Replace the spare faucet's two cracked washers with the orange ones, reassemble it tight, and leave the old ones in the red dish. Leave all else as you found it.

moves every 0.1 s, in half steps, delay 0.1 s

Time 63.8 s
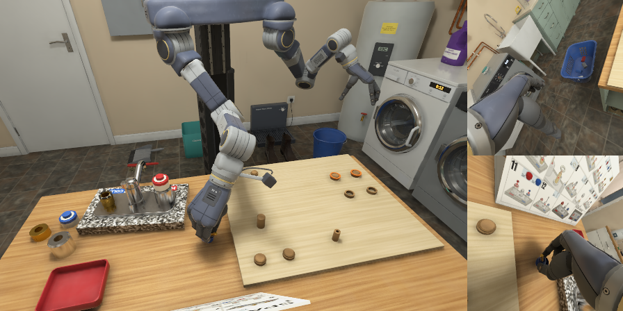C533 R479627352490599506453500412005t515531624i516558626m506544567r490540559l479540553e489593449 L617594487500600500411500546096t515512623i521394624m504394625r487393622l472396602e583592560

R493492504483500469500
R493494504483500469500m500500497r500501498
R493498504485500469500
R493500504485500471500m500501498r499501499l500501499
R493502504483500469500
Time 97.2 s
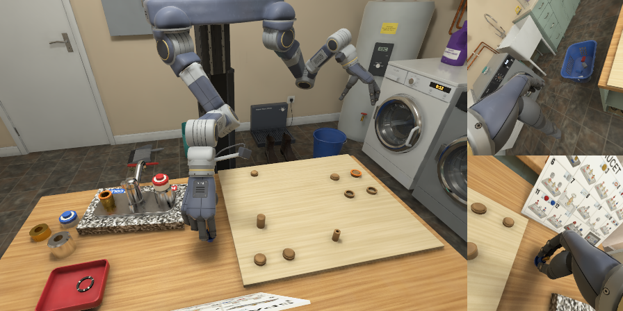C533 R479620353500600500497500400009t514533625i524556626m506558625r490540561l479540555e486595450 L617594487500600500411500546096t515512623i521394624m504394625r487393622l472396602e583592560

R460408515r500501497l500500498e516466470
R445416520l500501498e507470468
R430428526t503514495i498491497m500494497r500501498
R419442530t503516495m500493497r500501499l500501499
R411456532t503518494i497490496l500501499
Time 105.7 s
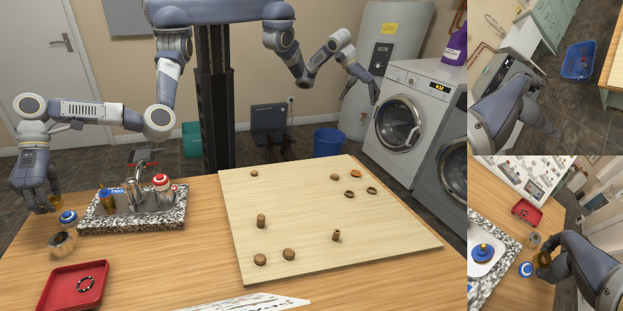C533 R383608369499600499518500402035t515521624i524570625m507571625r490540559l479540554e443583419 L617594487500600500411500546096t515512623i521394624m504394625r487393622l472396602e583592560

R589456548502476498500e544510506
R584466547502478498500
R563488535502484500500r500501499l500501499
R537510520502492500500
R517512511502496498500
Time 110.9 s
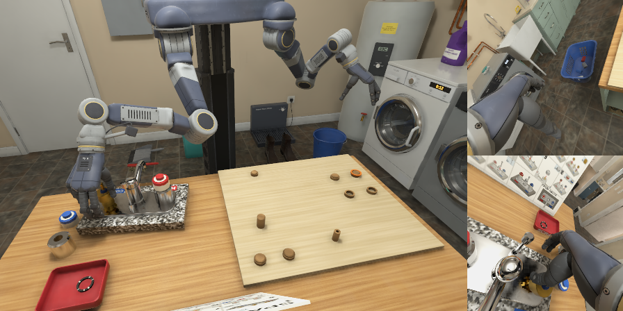C533 R408616367500600500497500400051t523515624i523581626m507582626r490541565l478539559e465591429 L617594487500600500411500546096t515512623i521394624m504394625r487393622l472396602e583592560

R457502518t488501499r500499501e477498491
R468504532t489493500
R488504539t492487501
R506504538t497483502
R523502528t502482502
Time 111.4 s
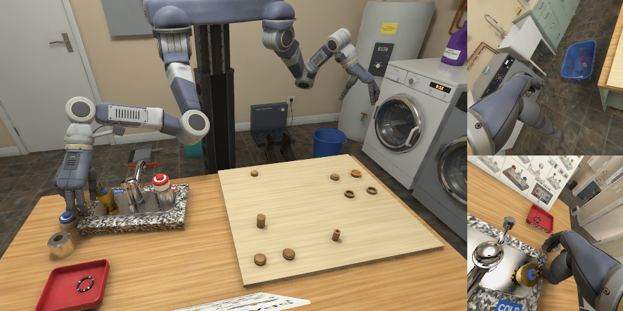C533 R400616372500600500497500400043t506523622i523581626m507582626r490540566l479539559e462592429 L616594487500600500411500547096t515512623i521394624m504394625r487393622l472396602e583592560

R530500516t505485502
R533500503t509491501
R531500493t513498501
R526500480t514505501
R518500469t512509501
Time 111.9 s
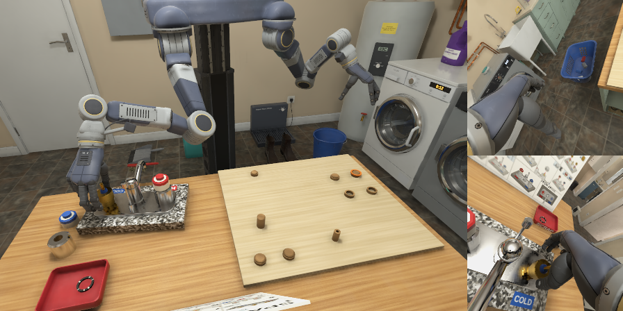C533 R407617375500600501497501400067t511499624i523581626m507582626r490540566l479539559e467594433 L617594488500600500411500547096t515512623i521394624m504394625r487393622l472396602e583592560

R498498466t506513501
R481498469t501514500
R465500483t497513500e482484475
R459500499t495510500
R458500515t492504500
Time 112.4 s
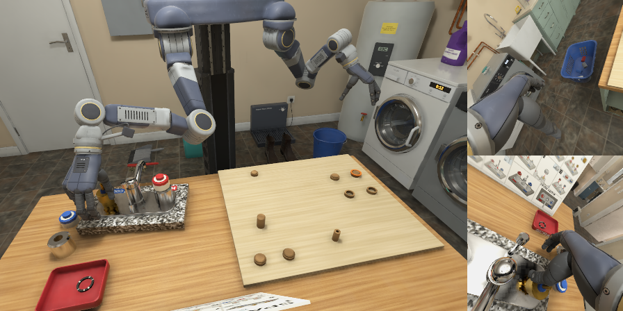C533 R406616367500600500497500400050t529517624i523581626m507582626r490540566l479539559e464591428 L617594487500600500411500546096t515512623i521394624m504394625r487393622l472396602e583592560

R466502530t489496501
R482504539t487489501
R499506543t485481502
R517506537t487473503
R530506526t496468503
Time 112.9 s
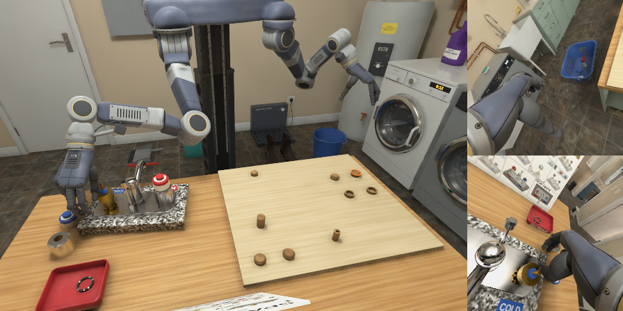C533 R401616373499600499497499400034t508533621i523581626m507582626r490540566l479539559e463593429 L616594487500600500411500547096t515512623i521394624m504394625r487393622l472396602e583592560

R537504510t505471502
R536502494t512484501
R530500479t511495501
R522500469t510502501e516490497
R502500463t507508501e500482484
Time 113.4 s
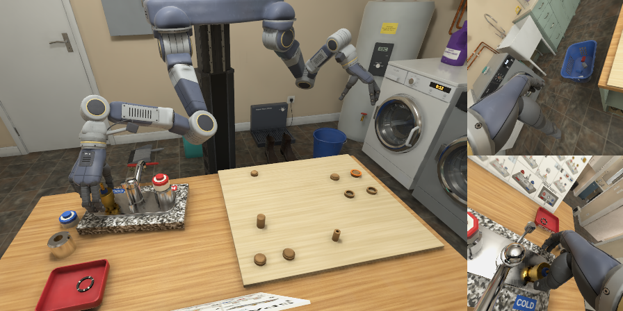C533 R409617373500600501497501400071t512495623i523581626m507582626r490540566l479539559e468593432 L617594488500600500411500547096t515512623i521394624m504394625r487393622l472396602e583592560

R480500464t503512500e484482475
R460498476t498514500e474484473
R448500495t495513500
R447500518t488510500
R455502539t486502500
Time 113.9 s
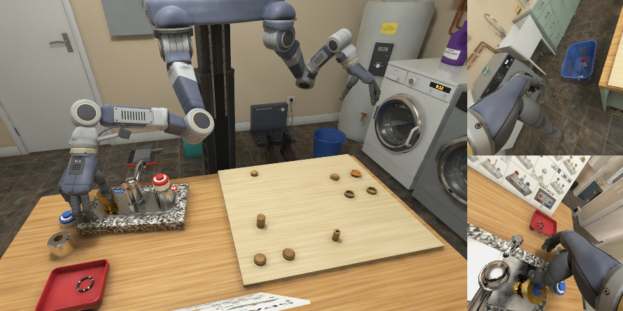C533 R403616366500600500497500400049t526517623i523581626m507582626r490540566l479539559e462590426 L617594487500600500411500546096t515512623i521394624m504394625r487393622l472396602e583592560

R479504552t488493501
R504502554t491487501
R527502539t497485501
R541500520t501489501
R543500501t504493501e531504518
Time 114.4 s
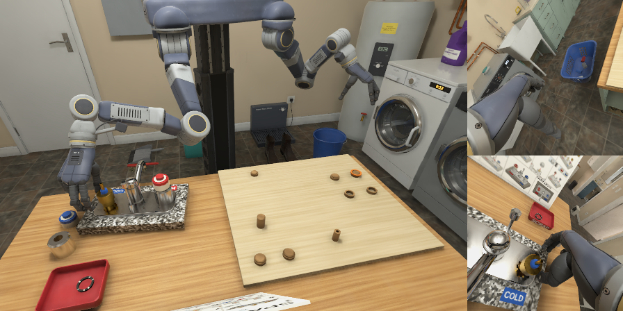C533 R402617376500600500497500400055t507511623i523581626m507582626r490540566l479539559e464594432 L617594487500600500411500547096t515512623i521394624m504394625r487393622l472396602e583592560

R538500487t506498501e526498508
R527498474t507503501e516494500
R514498462t506507501e506488490
R495498458t503510500
R475500462t500512500
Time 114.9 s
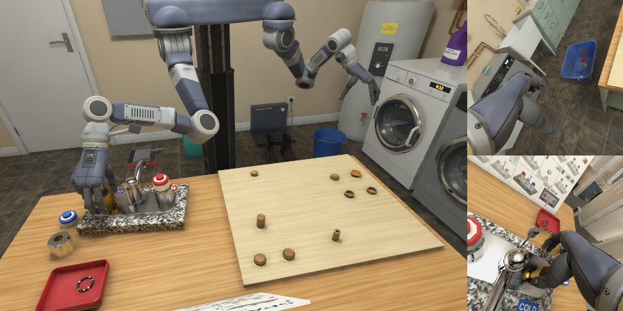C533 R410617371500600501498501400064t518503624i523581626m507582626r490540566l479539559e468592431 L617594488500600500411500546096t515512623i521394624m504394625r487393622l472396602e583592560

R458498477t496511500
R448498495498498500500t493510500
R450500515498486500500
R462502533500472502500t488499500
R485504544500466502500t489492500
